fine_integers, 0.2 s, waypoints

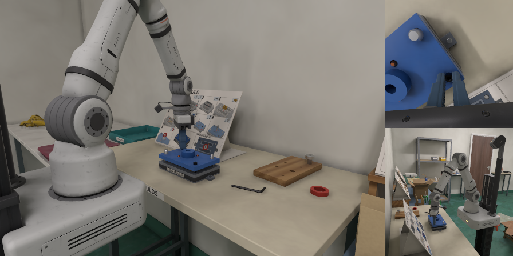R 481 95 72, 0 -1 -100, 57 82 -1, 10. Camera -190 -587 344, 71 67 -21, 68 -73 -2
48064,9500,7224,-9323,-29975,106,1039

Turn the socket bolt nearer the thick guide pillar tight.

48147,9626,7166,-19034,-25033,142,267
